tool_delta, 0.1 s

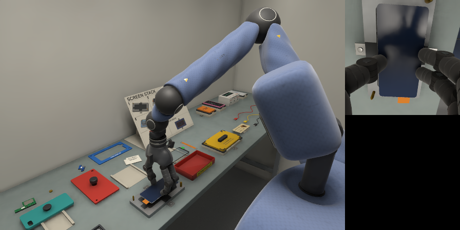R -52 571 682, 1 100 -1, 75 -1 -66, 43, tips 0 -34 176, 15 32 178, -15 31 178. Base. Camera 632, 0 39 92, 100 1 0

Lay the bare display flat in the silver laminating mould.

R500494514499502501485t500506499i500496499m500496499
